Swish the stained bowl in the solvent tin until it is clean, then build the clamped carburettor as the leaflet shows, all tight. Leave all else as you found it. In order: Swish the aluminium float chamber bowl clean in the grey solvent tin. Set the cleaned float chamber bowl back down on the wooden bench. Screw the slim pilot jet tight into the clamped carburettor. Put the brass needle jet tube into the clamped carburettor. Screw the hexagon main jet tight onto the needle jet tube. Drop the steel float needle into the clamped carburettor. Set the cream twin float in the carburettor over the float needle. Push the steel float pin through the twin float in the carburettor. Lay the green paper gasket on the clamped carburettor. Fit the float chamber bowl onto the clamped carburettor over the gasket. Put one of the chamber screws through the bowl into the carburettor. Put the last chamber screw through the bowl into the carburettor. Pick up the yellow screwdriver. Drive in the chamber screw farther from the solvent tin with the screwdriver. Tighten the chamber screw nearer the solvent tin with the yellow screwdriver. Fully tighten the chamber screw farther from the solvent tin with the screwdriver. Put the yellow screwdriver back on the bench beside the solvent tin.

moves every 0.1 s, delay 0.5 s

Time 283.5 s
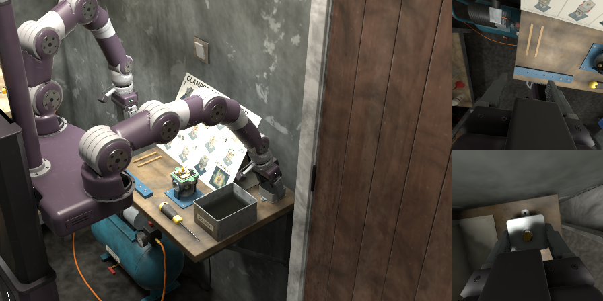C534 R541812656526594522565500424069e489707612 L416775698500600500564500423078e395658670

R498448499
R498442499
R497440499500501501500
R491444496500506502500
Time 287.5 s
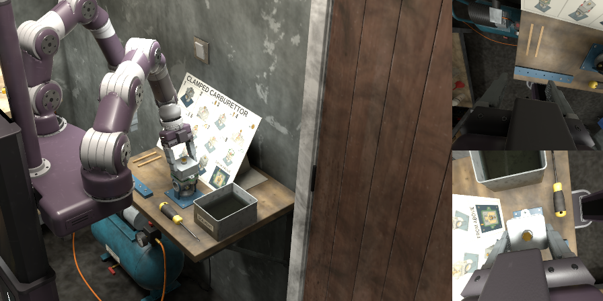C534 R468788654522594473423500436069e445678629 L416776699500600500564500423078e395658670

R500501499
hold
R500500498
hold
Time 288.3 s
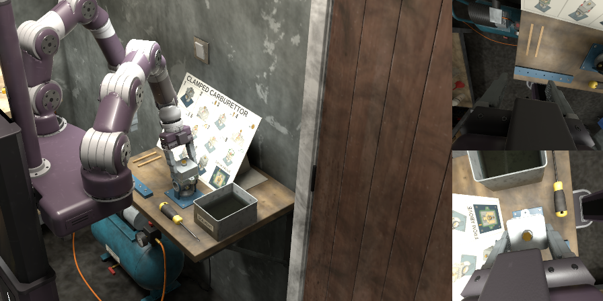C534 R468789654522594473423500436069e445679630 L416775699500600500564500423078e395658670

hold
R500493499
R499483499
R500472498 L502502494500500500497
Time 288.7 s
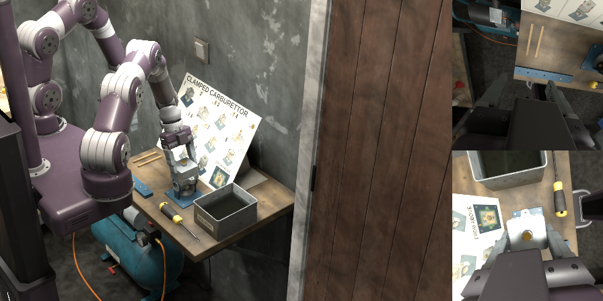C534 R468790654522594473423499436082e445679630 L415776699500600500564500423078e395658670

R501464497 L506509485500500500496
R506468488501500501500 L511517475
R515481471503500503500 L516523466501500500497
R522493459505500504500 L519527460
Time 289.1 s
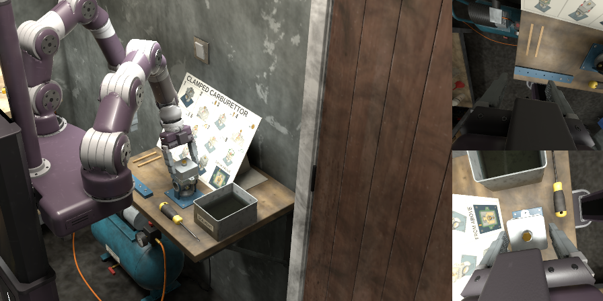C534 R468788654522594473423500436083e445679630 L416775699500600500564500423078e395658670

R525498454506500504500 L520529458500500499497
R524500454506500504500 L519529458
R524500454505500505500 L519529458499501499497
R524500454505500505500 L518529459
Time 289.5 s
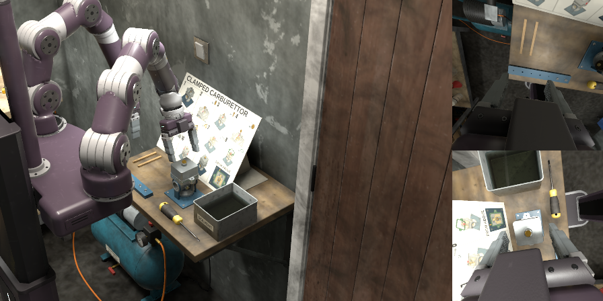C534 R470776651521595475423500436083e445669624 L419781692500600500564500423071e398660669

R524500455505500504500 L518528460500500499497
R524499455505500504500 L516525464500500499500
R524499454505500504500 L513519471500500499497
R523499455505500504500 L508512481
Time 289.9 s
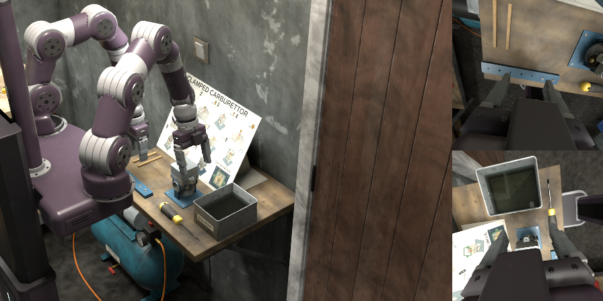C534 R480775632514598483423500436083e454659613 L427793675500600500564500423065e409668664

R522499457505500504500 L503505491500500499497
R520499462504500504500
R515500470503500503500 L499499500500500500497
R510499482
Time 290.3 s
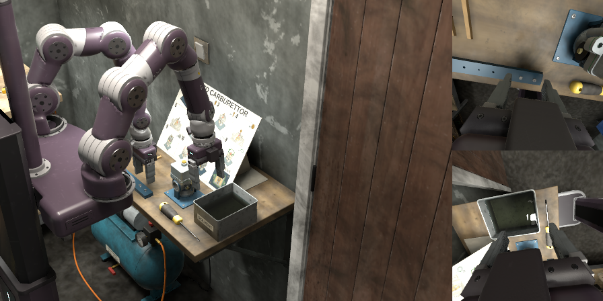C534 R491775614507599492423500436083e464655600 L434805660500600500564500423059e421678655

R504499493 L499499500500500500497
R500499499500500500500
L499500500500501500497
L499500500
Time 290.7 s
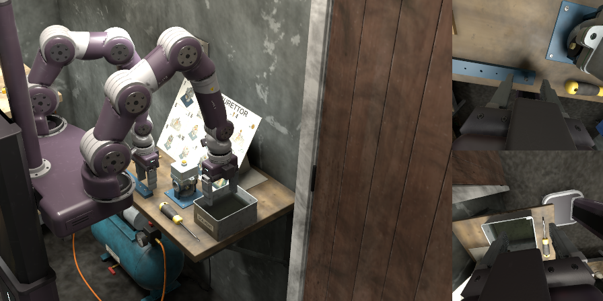C534 R499775597501600499423500436083e474653586 L436807657500600500564500423053e423681652

L499499500500500500497
hold
L499499500500500500497
R498499501
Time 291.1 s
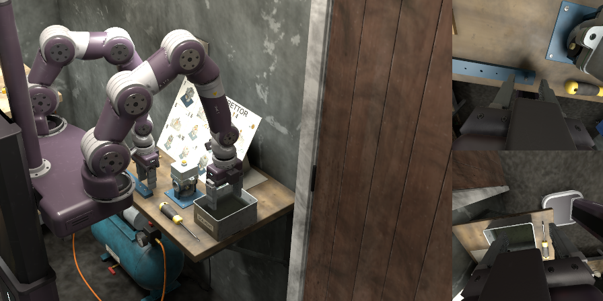C534 R501775594500600500423500436083e476653582 L436807657500600500564500423047e423681652

hold
hold
hold
L499507501500500500497
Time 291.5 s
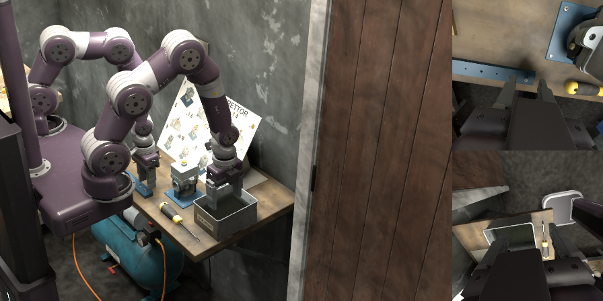C534 R501775594500600500423500436083e476653582 L436807657500600500563500423041e423681652

L498514501500500500496
Re501500500 L498515501e501516502
L499512500500500499497e500513502
L499507500e500507502
